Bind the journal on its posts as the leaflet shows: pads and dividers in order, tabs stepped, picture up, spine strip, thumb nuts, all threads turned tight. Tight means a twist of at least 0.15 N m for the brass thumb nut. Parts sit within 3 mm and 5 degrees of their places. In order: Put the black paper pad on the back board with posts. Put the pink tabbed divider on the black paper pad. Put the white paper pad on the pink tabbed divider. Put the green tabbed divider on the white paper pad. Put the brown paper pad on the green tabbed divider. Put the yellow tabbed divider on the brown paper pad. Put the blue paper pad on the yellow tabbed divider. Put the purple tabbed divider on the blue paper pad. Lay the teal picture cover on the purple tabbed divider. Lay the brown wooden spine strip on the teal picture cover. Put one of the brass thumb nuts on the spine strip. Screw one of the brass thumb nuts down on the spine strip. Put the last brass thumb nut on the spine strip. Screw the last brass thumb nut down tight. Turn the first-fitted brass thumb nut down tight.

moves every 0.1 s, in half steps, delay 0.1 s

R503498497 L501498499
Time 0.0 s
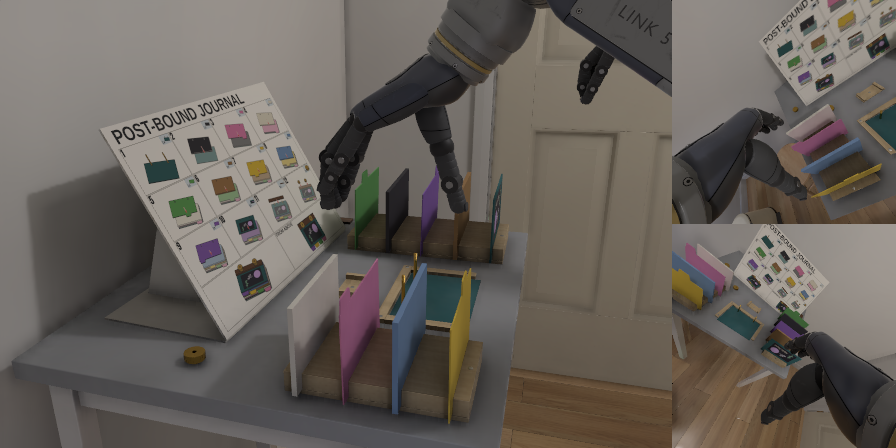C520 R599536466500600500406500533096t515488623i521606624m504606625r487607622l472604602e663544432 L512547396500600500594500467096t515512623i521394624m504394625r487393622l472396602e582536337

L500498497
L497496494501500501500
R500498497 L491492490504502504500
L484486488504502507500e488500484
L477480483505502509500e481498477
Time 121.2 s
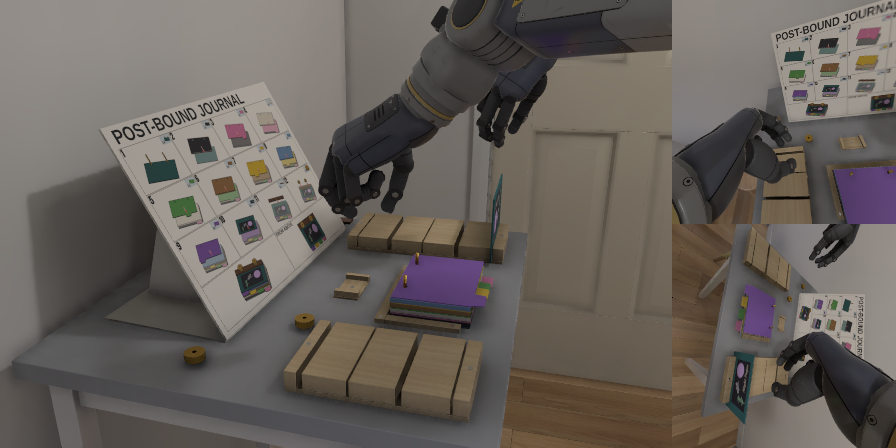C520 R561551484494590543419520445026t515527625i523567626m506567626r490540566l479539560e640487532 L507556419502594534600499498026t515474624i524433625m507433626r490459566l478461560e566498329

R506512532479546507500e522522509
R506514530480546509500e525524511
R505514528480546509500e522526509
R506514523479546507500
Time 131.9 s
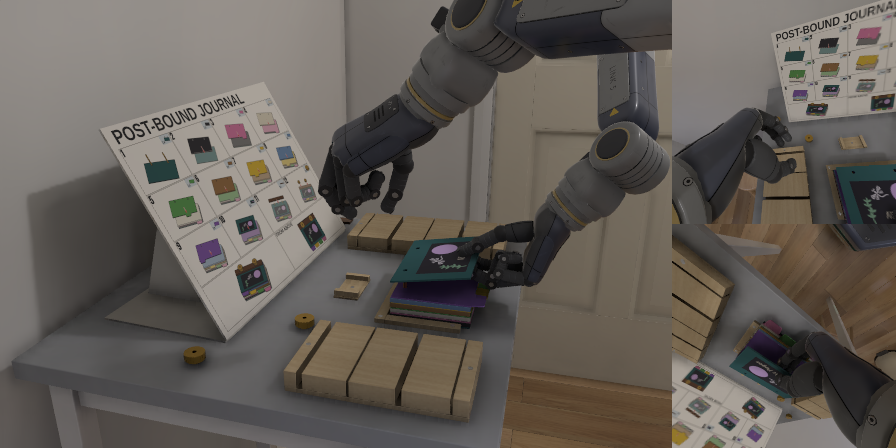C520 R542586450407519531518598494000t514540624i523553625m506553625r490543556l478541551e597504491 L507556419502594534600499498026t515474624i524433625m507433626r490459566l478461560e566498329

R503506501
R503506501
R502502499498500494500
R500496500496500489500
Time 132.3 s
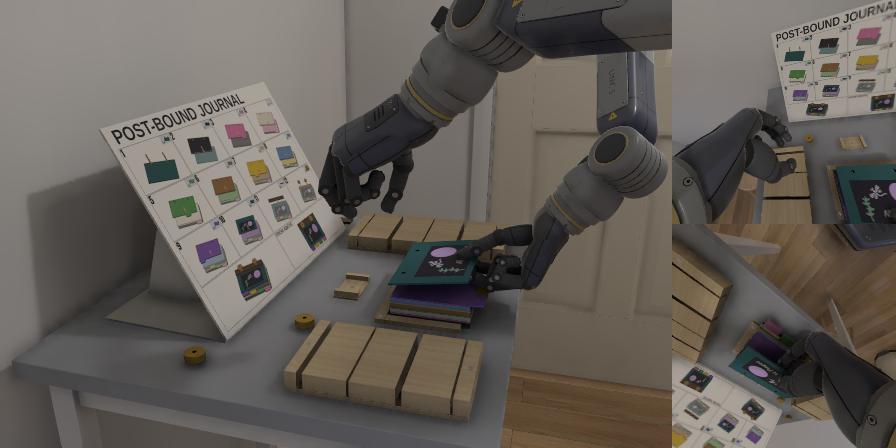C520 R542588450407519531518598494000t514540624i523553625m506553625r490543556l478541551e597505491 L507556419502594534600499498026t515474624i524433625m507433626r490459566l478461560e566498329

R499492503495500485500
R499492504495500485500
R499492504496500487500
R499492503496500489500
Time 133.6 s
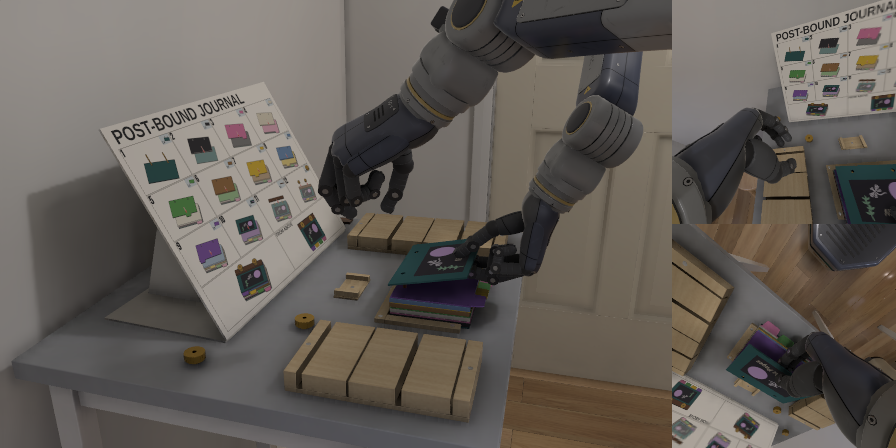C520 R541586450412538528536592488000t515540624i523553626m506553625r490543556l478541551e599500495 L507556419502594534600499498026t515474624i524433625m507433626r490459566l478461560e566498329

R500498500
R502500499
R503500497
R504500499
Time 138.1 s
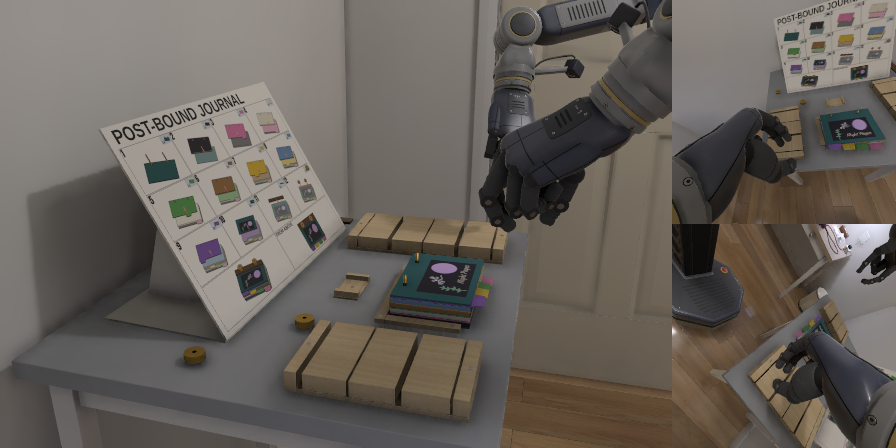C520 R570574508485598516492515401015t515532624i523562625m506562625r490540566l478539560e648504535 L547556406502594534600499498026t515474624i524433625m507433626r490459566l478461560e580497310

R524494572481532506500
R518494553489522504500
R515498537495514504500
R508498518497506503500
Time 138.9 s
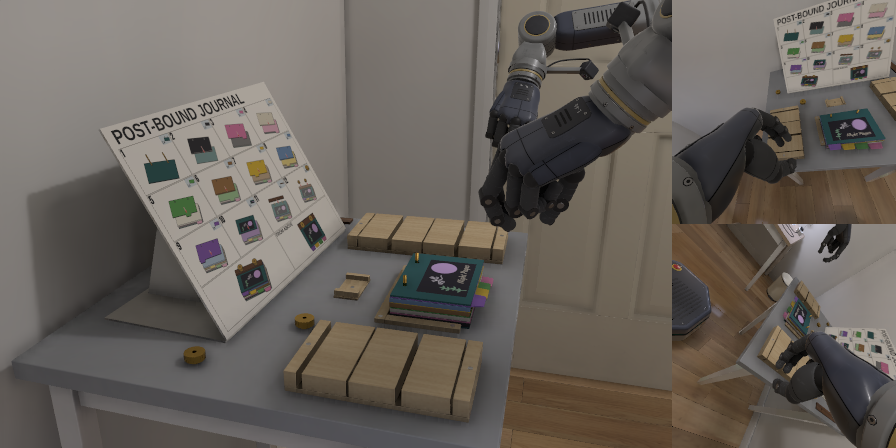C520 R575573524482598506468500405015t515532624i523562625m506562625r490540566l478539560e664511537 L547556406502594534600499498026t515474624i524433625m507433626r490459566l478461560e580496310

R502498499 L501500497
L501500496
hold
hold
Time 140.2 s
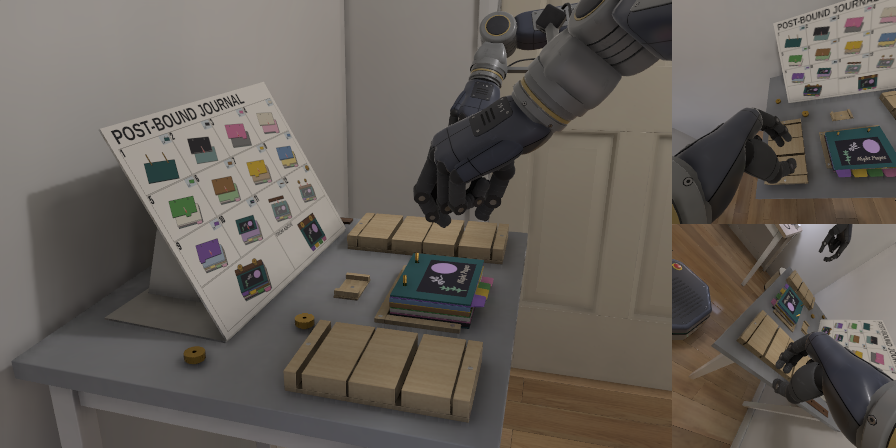C520 R556573530482598506469500405015t515532624i523562625m506562625r490540566l478539560e648511542 L529556412502594534600499498026t515474624i524433625m507433626r490459566l478461560e565497315

B554500502
B554500501
B553500501
B551500501
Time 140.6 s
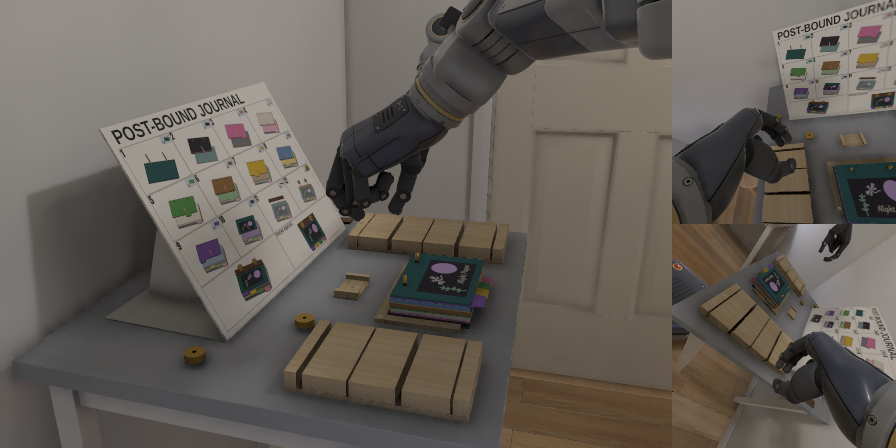C520 R533574538482598506469500405015t515532624i523562625m506562625r490540566l478539560e625511550 L506556419502594534600499499026t515474624i524433625m507433626r490459566l478461560e543497322

B547499501
B541499501
B533500501
B525500501
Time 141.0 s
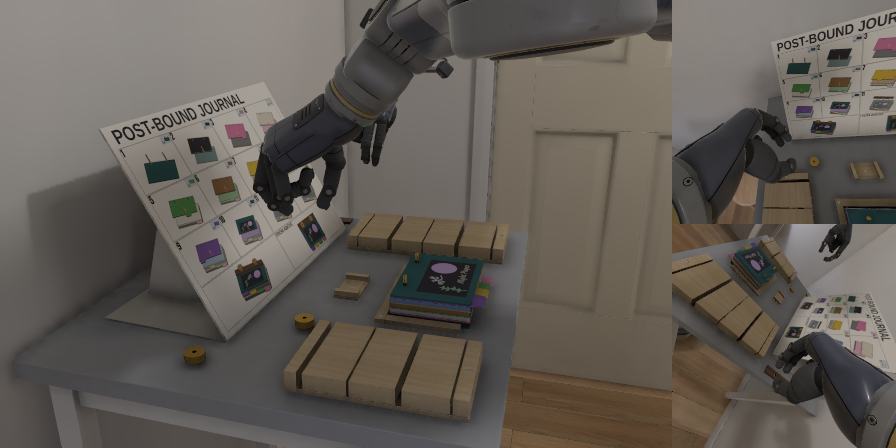C520 R514574544482598506469500405015t515532624i523562625m506562625r490540566l478539560e605511557 L487556425502594534600498499026t515474624i524433625m507433626r490459566l478461560e524496328

B516500501
hold
hold
hold
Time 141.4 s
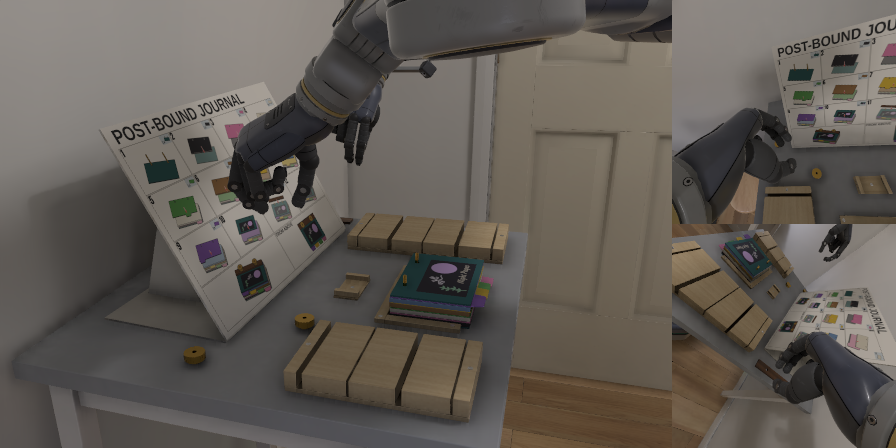C520 R508574545482598506469500405015t515532624i523562625m506562625r490540566l478539560e598511559 L482556426502594534600499499026t515474624i524433625m507433626r490459566l478461560e517496330

hold
hold
hold
hold
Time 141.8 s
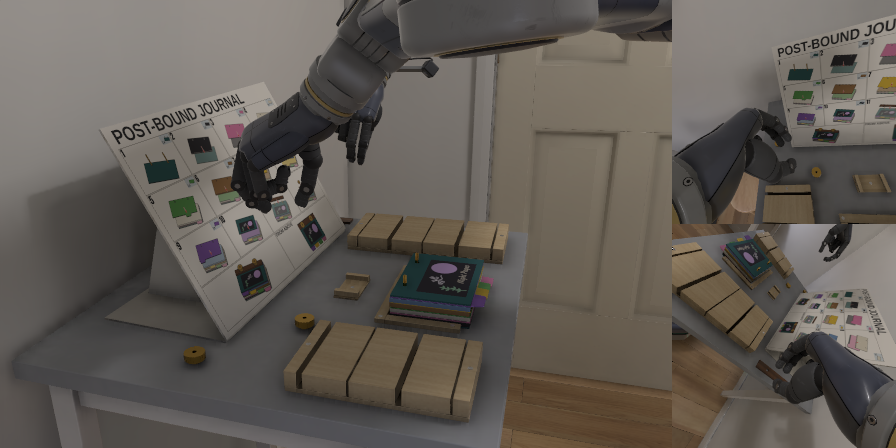C520 R509574545482598506469500405015t515532624i523562625m506562625r490540566l478539560e597511559 L482556426501594534600499499026t515474624i524433625m507433626r490459566l478461560e517496330

hold
hold
hold
hold
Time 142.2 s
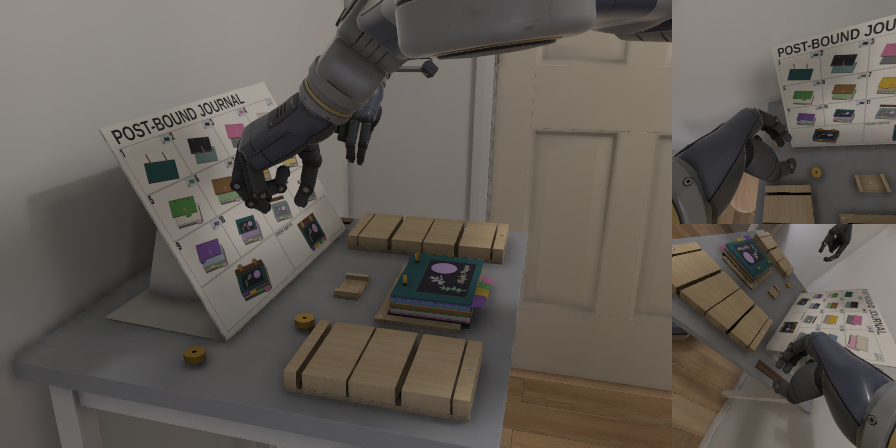C520 R509573545482598506469500405015t515532624i523562625m506562625r490540566l478539560e597511559 L482556426501594534600499499026t515474624i524433625m507433626r490459566l478461560e517497330

Rt500496501i501505502m500497498
Rt500484502i499519503m499487487
Rt500469501i498533501m499482470
Rt500465498i495534497m500487459
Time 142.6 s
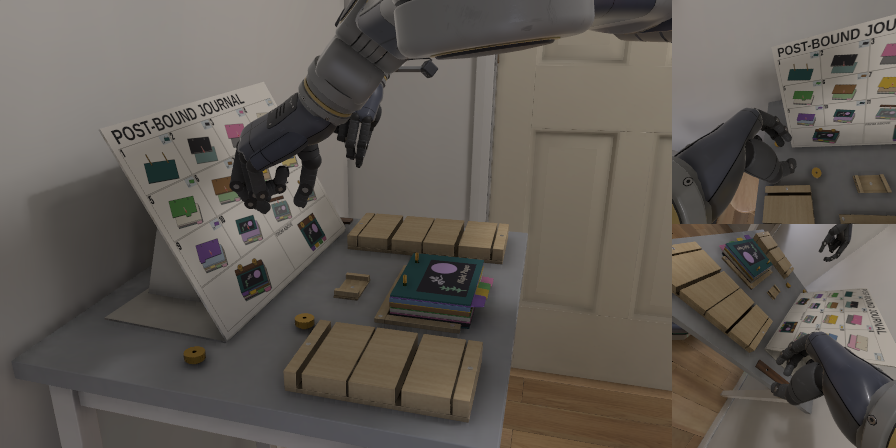C520 R509573545482598506469500405027t515521626i523575628m505552615r490540566l478539560e597511559 L482556426501594534600499499026t515474624i524433625m507433626r490459566l478461560e517496330

Rt500472497i494524496m501495470
Ri494511497m501499485
Rm501499494
Rm500501496
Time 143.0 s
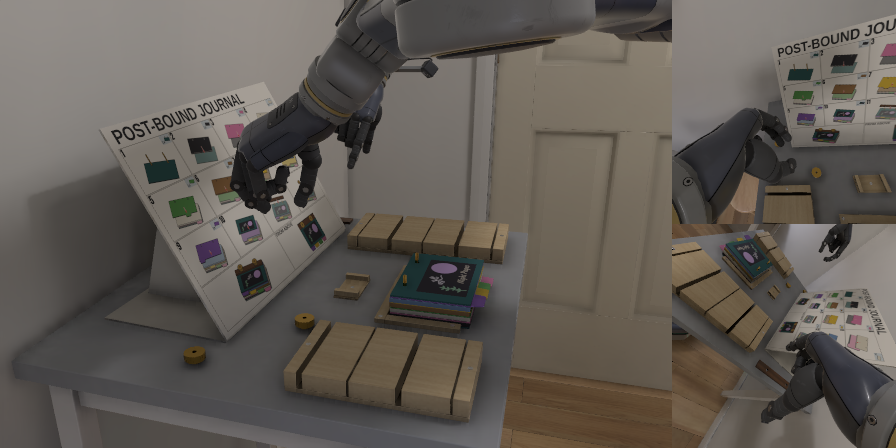C520 R509573545482598506469500405071t515488623i516605624m506542578r490540566l478539560e597511559 L482556426501594534600499499026t515474624i524433625m507433626r490459566l478461560e517496330

Rt500507501i499497501m500501497
R494504500t500515501i500489501
R486510502t500515499i500489501
R480514502t500512494i500488497
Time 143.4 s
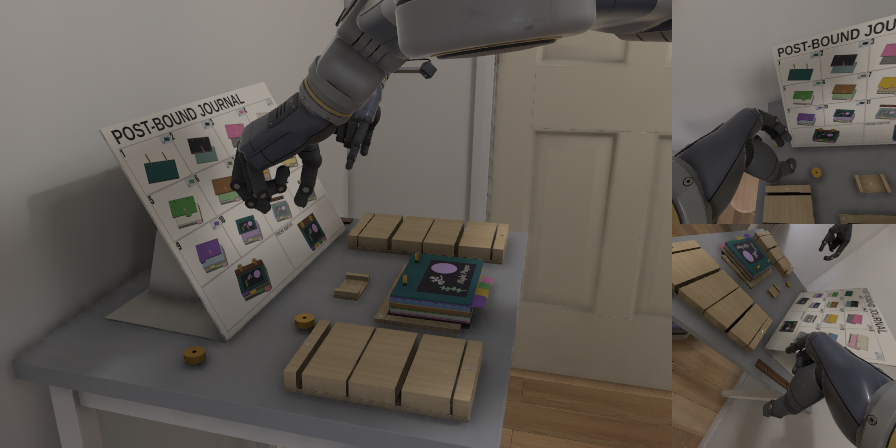C520 R508574545482598506469500405056t515499624i515597625m506543575r490540566l478539560e597511559 L482556426501594534600499499026t515474624i524433625m507433626r490459566l478461560e517496330

R476516504t501511487i500487488
R474516504t501510485i501486483
R474516504t501511489i501490487
R474516504t500505494i501491494
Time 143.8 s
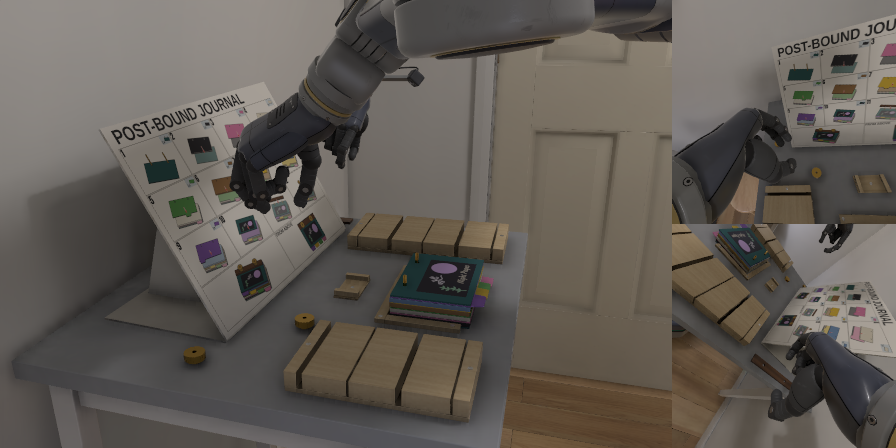C520 R502578547482598506469500405031t516515610i516578610m506543575r490540566l478539560e591514558 L482556426501594534600499499026t515474624i524433625m507433626r490459566l478461560e517496330

R474518504i500497499
R474518504500502500500t500501499e470502491
R474516504t500504499i500498499m500500499r500500499l500501499
R477516505t500503500i500499500m500501500r499500500l501500500
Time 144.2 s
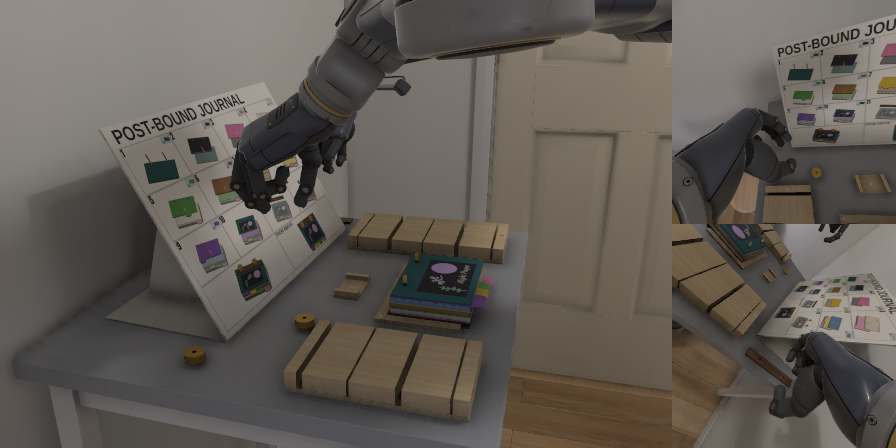C520 R496582548482598506469500405024t516519606i516574608m506543574r490540566l478539560e583516556 L482556426501594534600499499026t515474624i524433625m507433626r490459566l478461560e517497330

R478520503i501497499m500500499r500500499l501500499
R478522503i500499501m500500501r500500501l500500501
R479524500i500498500m500499500r501500500l500501500
R485526499t500504499i500495499m500500498r500500498l500500498
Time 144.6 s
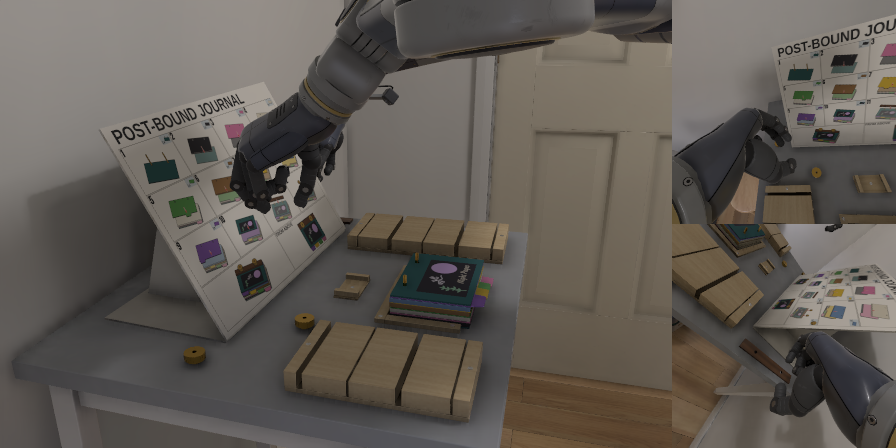C520 R490587549483598505469500405021t516522606i517571608m506543574r490540566l479539560e576518553 L482556426501594534600499499026t515474624i524433625m507433626r490459566l478461560e517497330

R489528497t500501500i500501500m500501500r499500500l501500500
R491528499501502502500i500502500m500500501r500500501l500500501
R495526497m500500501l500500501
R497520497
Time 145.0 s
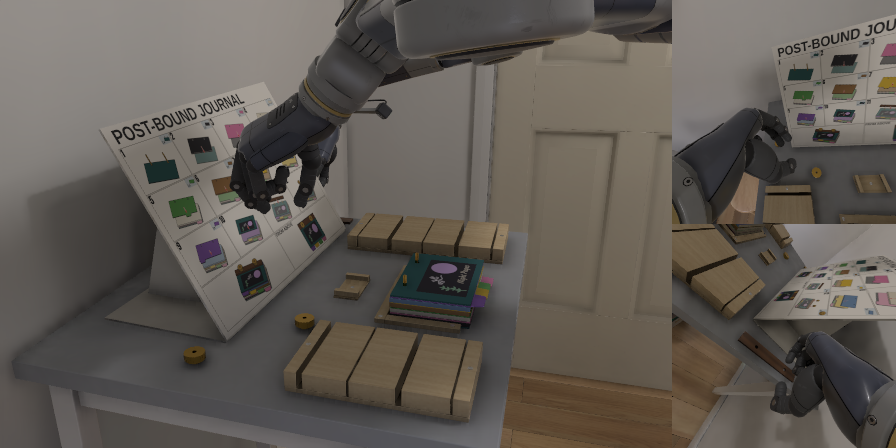C520 R487594549482598506468500405019t516523606i517571607m506543574r490540566l479539559e572522550 L482556426501594534600499499026t515474624i524433625m507433626r490459566l478461560e517497330

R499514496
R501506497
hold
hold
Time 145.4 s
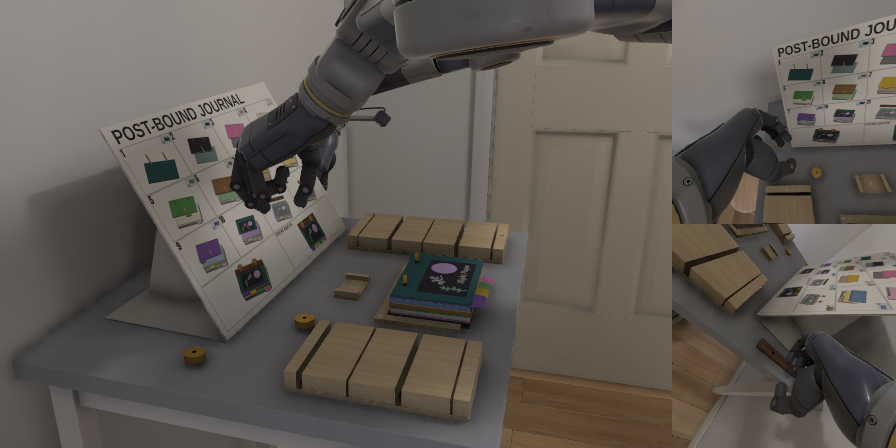C520 R487597548482598506468500405020t516523606i517571607m506544574r490540566l479539559e570524549 L482556426501594534600499499026t515474624i524433625m507433626r490459566l478461560e517497330

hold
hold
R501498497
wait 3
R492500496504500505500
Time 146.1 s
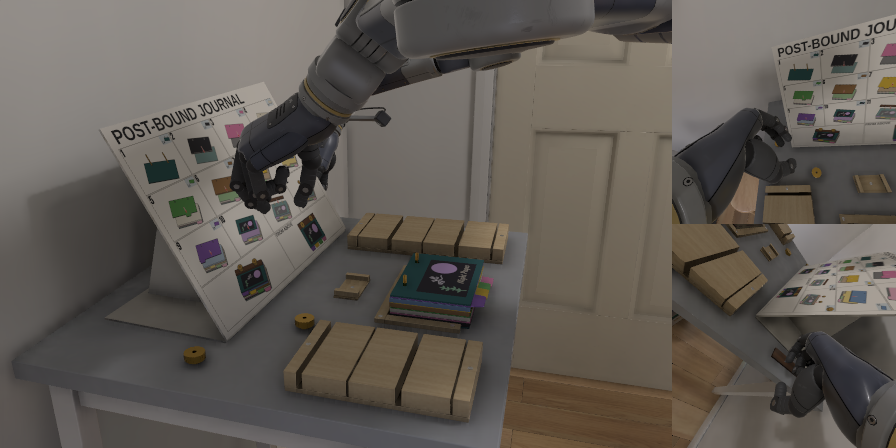C520 R487597548482598506468500405020t516523606i517571607m506544574r490540566l479539559e570524549 L482556426501594534600499499026t515474624i524433625m507433626r490459566l478461560e517497330

R484502495506498513500
R475504495506498519500e501506497
R470506497507498523500
R467506496508498525500
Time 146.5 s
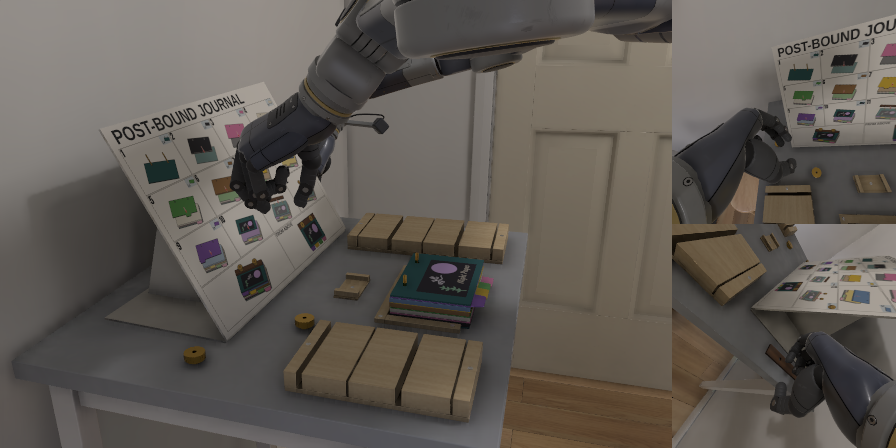C520 R482597548472595510469500405020t516523606i517571607m506544574r490540566l479539559e571525549 L482556426501594534600499499026t515474624i524433625m507433626r490459566l478461560e517497330

R467506494507498523500
R469510489506500517500
R475512481503500510500
R482510483
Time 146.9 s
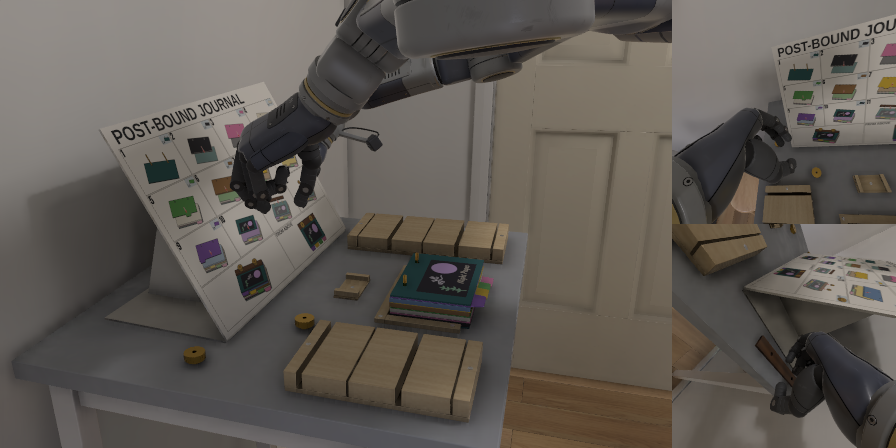C520 R474600546458590514470500405020t516523606i517571607m506544574r490540566l479539559e571529547 L482556426501594534600499499026t515474624i524433625m507433626r490459566l478461560e517497330

R489508485501500502500
hold
hold
R502498499
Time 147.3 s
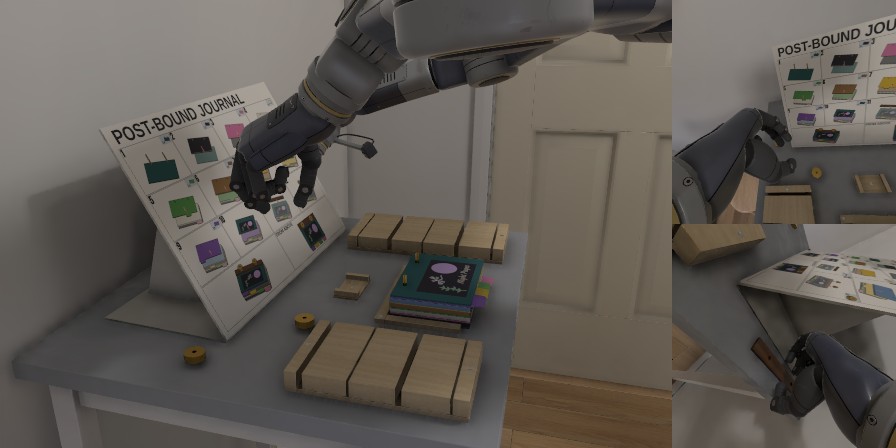C520 R471601544457589514470500405020t516523606i517571607m506544574r490540566l479539559e569530545 L482556426501594534600499499026t515474624i524433625m507433626r490459566l478461560e517497330

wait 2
R502504499
R502510499
R501510497
R501508497
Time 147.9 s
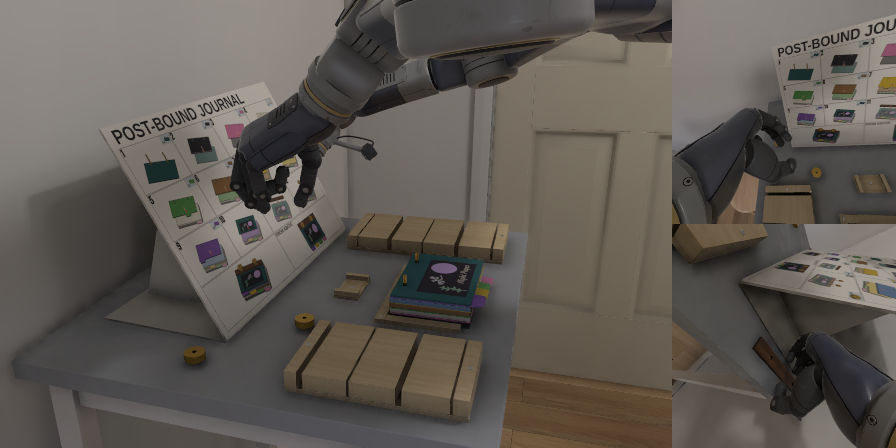C520 R471603544457589514470500405020t516523606i517571607m506544574r490540566l479539559e568531544 L482556426501594534600499499026t515474624i524433625m507433626r490459566l478461560e517497330

R502508499
R502506499
Ri500500501
hold
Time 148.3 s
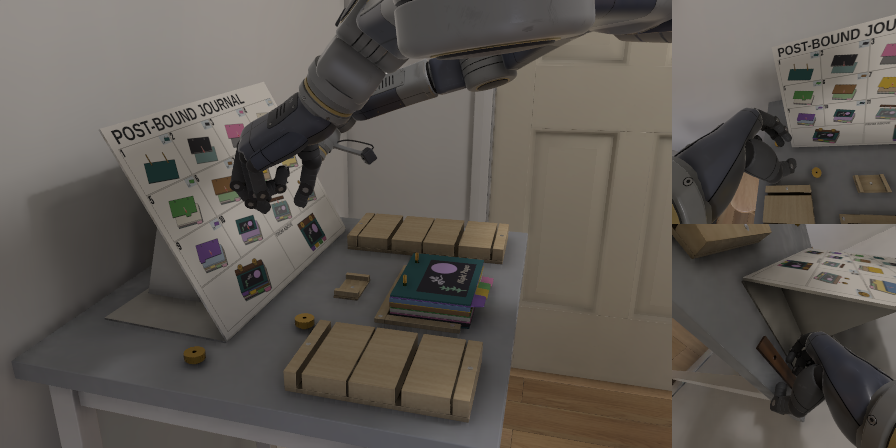C520 R471604544457589514470500405019t516523606i517571607m506544574r490540566l479539559e567532544 L482556426501594534600499499026t515474624i524433625m507433626r490459566l478461560e517496330

hold
Rt501505500i500496501
hold
Ri501496501
Ri500495500
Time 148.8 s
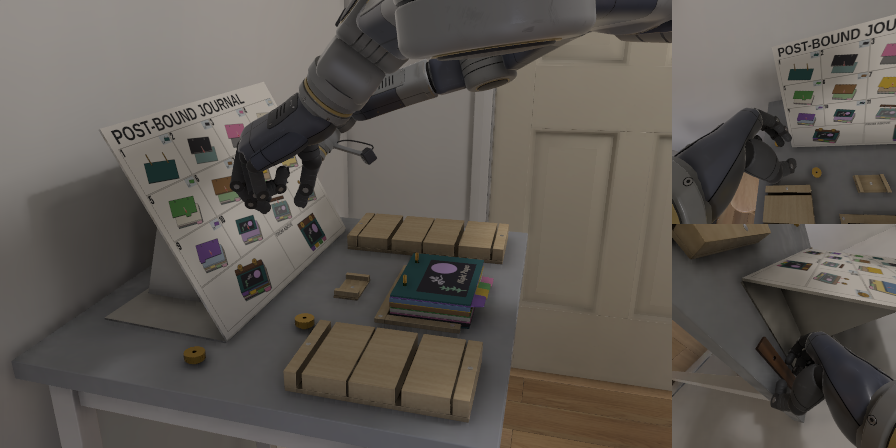C520 R471604543457589514470500405014t517527606i517568607m506543574r490540566l479539559e567532544 L482556426501594534600499499026t515474624i524433625m507433626r490459566l478461560e517497330

Rt500501500
Rt500502500i500495500
Rt500503500i500496501
Rt500503500i500496501
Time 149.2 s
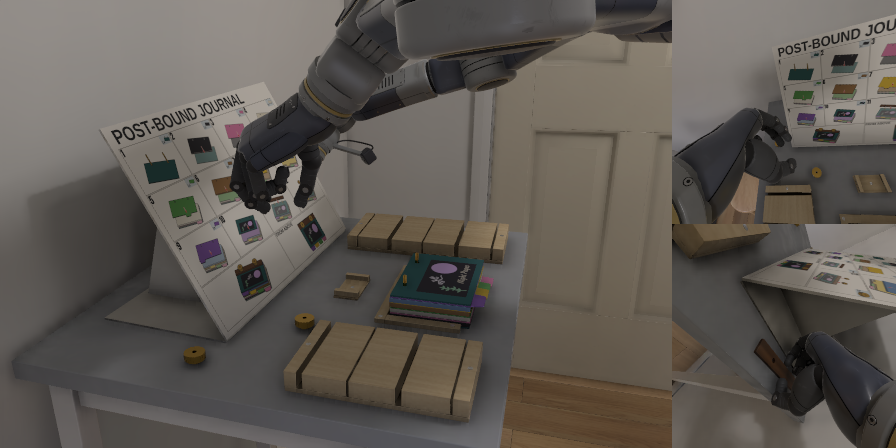C520 R471604543457589514470500405009t517529606i518564607m506543574r490540566l479539559e567532543 L482556426501594534600499499026t515474624i524433625m507433626r490459566l478461560e517497330

Rt500499500i500500501
Rt500501499i500498499m500500499r500500498l500500499
Rt501502498i501497498m500500497r500500497l501500497
Rt501504499i501496499m500500497
R503502501m500500497r500500497l501500497
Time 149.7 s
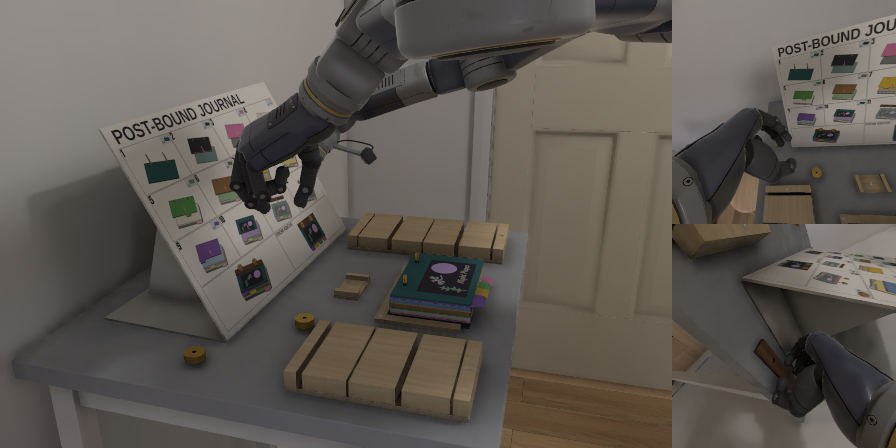C520 R471604543457589514470500405008t517530606i518563607m506543572r491540564l479539557e567532544 L482556426501594534600499499026t515474624i524433625m507433626r490459566l478461560e517497330

R504498501m500500497r500500497
R504492501m500500497l500500498
R503486501t500502499m500500497r499500497l500500498
R502480499t500501499i500498499r499501498l500501499e500486506
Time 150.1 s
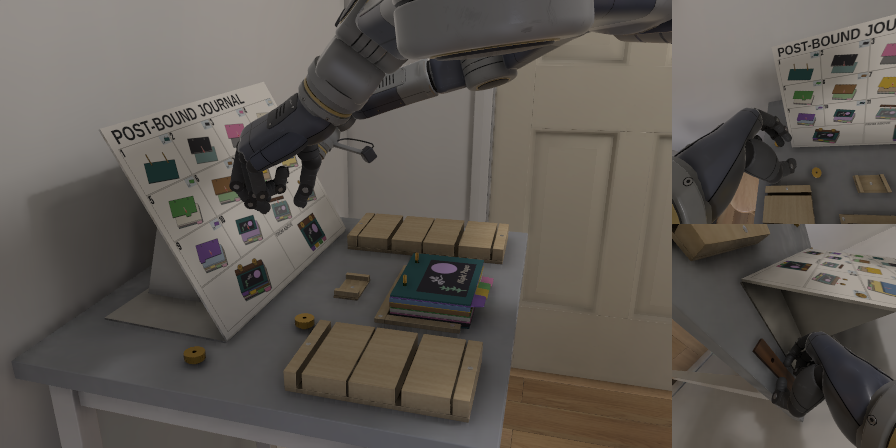C520 R471603544457589514470500405008t518530607i518563608m506544568r491540561l479539555e568531544 L482556426502594534600499499026t515474624i524433625m507433626r490459566l478461560e517497330

R501478497e500486506
R504482501499500503500r500501500e502492506
R510488505493500504500m500500501r500501501
R513492508489500504500
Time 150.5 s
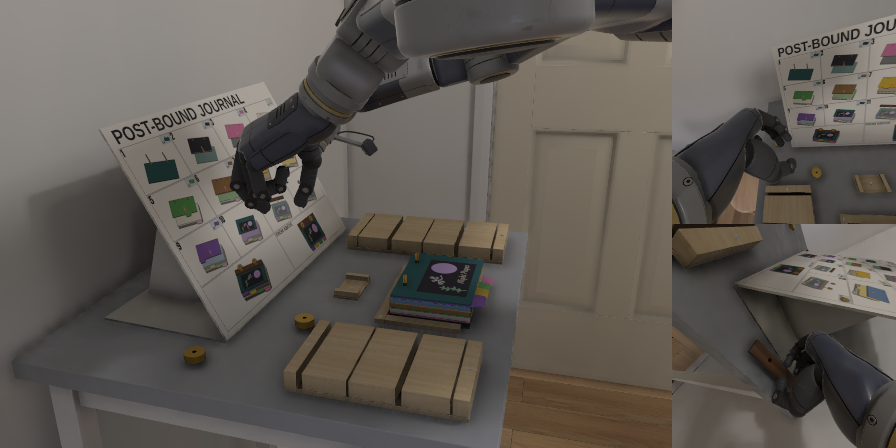C520 R471599544456589513470499405008t518530607i518563608m506544567r490541559l479540554e569529546 L482556426501594534600499499026t515474624i524433625m507433626r490459566l478461560e517496330

R518492511485500505500
R525486513481500506500
R536482514479500507500
R546474504485500505500
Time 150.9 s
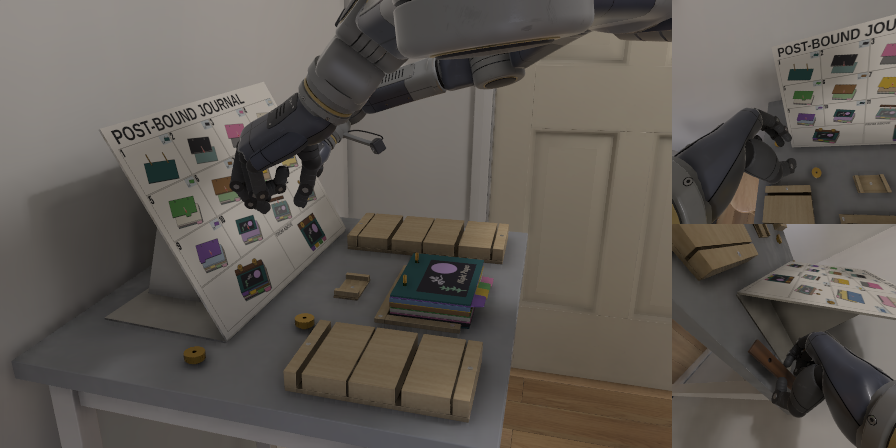C520 R476597546453588502470486406008t518530607i518563608m506544568r490541560l479540554e572531546 L482556426501594534600499499026t515474624i524433625m507433626r490459566l478461560e517496330

R556464490
R562460482e578492527
R563460480502500499500e575486524
R555466482e562486516
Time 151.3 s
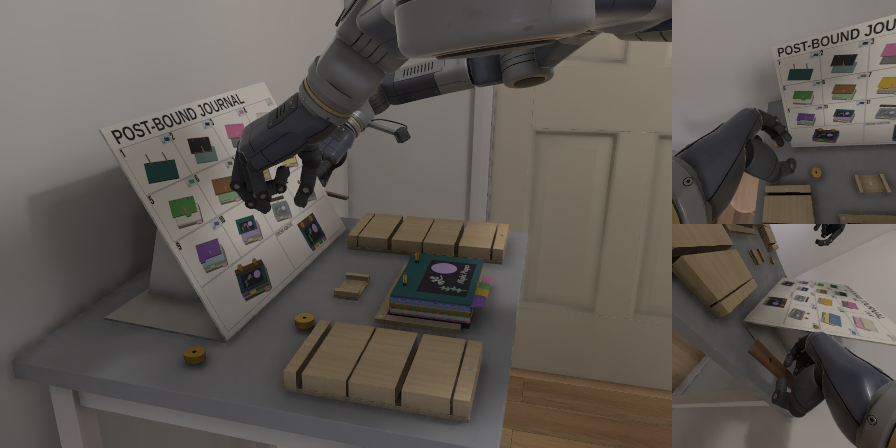C520 R488589544451587498470481406008t518530607i518563608m506544568r490541560l479540554e587532551 L482556426502594534600499499026t515474624i524433625m507433626r490459566l478461560e517496330

R541474485i500497498l500500501
R526484489501498497500t500502499
R511492496
R502496499500500500500
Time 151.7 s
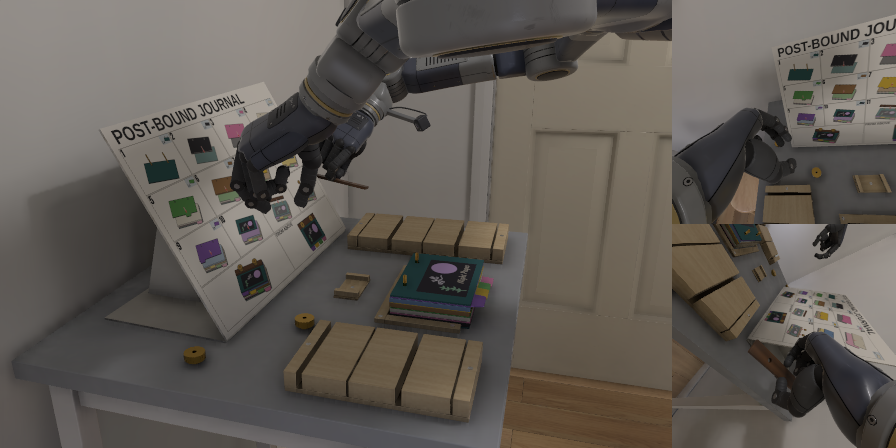C520 R495585542452588499470483406008t518530607i518563607m506544568r490541560l478540555e598530553 L482556426501594534600499499026t515474624i524433625m507433626r490459566l478461560e517496330

Rt499502499
R501498497
B496500500
B483500499
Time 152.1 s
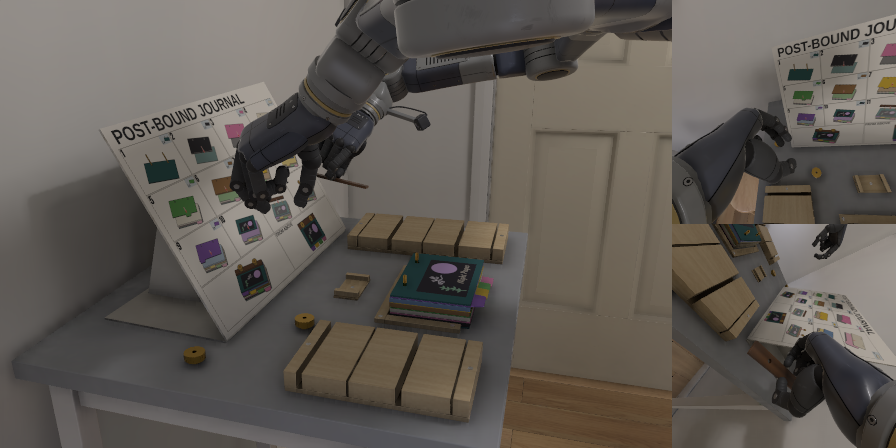C520 R495585542452588499470483406008t517530607i518563607m506544568r490541560l478540555e599529553 L482556426502594534600499499026t515474624i524433625m507433626r490459566l478461560e517496330

B468501498
B456501498
B452501498
B456500498
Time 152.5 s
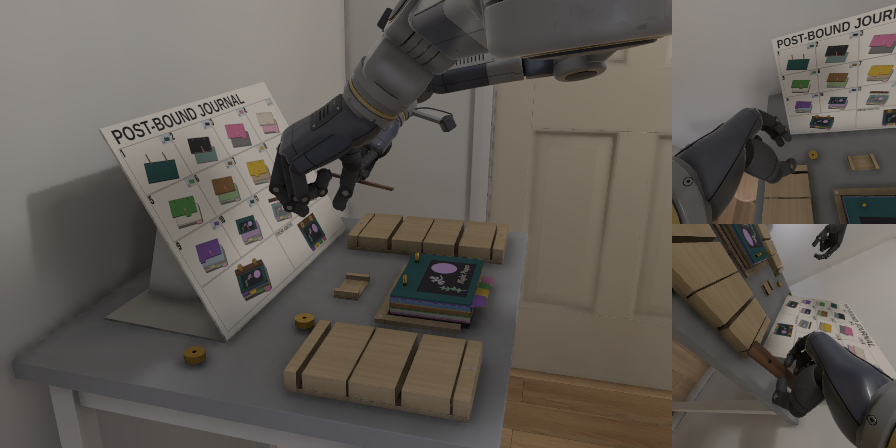C520 R510584537452588500470483406008t517530607i518563607m506544568r490541560l478540555e612529549 L497556422502594534600499499026t515474624i524433625m507433626r490459566l478461560e529496326

B468500499
B485500500
hold
hold
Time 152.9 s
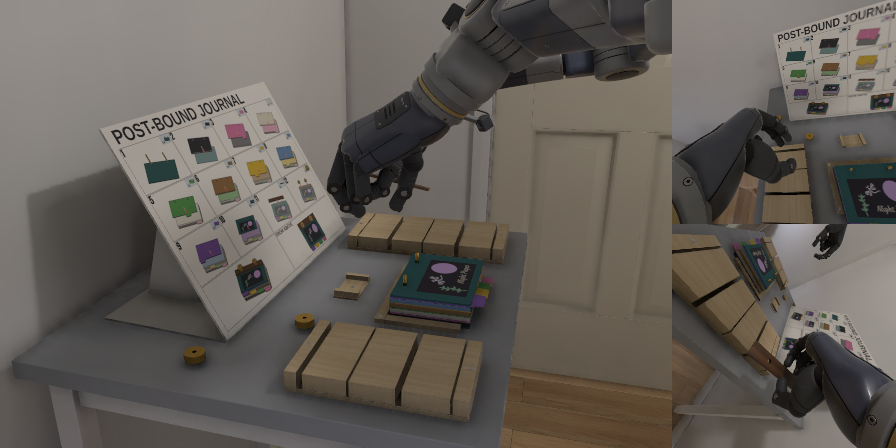C520 R523584533451587500469483406008t517530607i518563607m506544568r490541560l478540555e625530545 L509555418501594534600499499026t515474624i524433625m507433626r490459566l478461560e542497323

hold
hold
hold
hold
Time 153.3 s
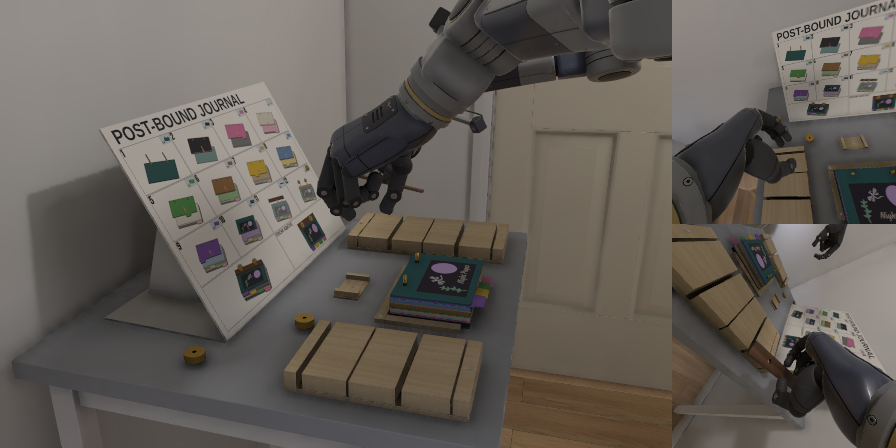C520 R521584534452588500469483406008t517530607i518563607m506544568r490541560l478540555e625529545 L507556418502594534600499498026t515474624i524433625m507433626r490459566l478461560e541496323

hold
hold
hold
R504496482500494500500
